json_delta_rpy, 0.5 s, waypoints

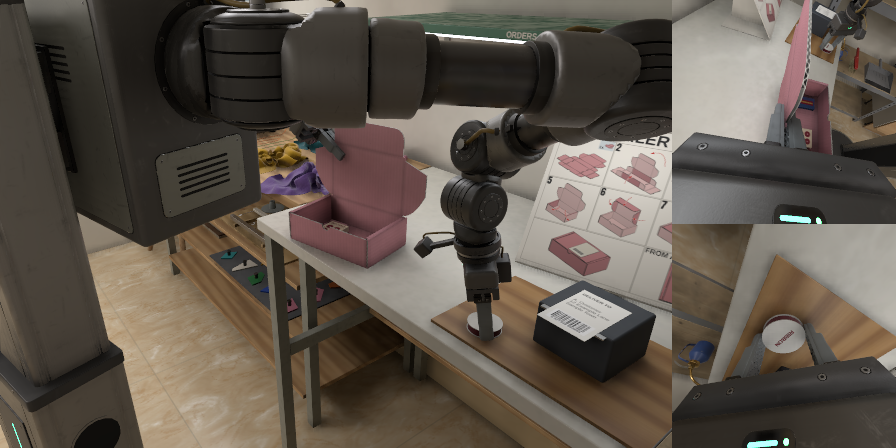R 396 -389 22, 9 -15 -98, 87 49 0, 55. L 582 62 171, -3 -83 -56, -100 2 3, 3. Base. Camera -289 -658 526, 69 59 -42, 64 -77 -2

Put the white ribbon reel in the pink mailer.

{"right": {"position": {"x": 7.8, "y": 25.0, "z": 71.0}, "rotation": {"roll": 0.1, "pitch": 0.0, "yaw": -0.5}, "grip": 0.46}, "left": {"position": {"x": 0.0, "y": -0.2, "z": -0.2}, "rotation": {"roll": 0.0, "pitch": 0.1, "yaw": 0.0}, "grip": 0.04}}
